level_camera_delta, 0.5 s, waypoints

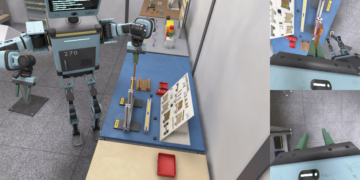R -610 813 906, -18 88 -44, -98 -21 -2, 48. L 44 649 1080, -1 100 0, -100 -1 10, 5. Base. Camera 1043, 4 63 78, 100 -6 0

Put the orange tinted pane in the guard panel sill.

R500500500500500500500 L474517373499502500495 B500500500
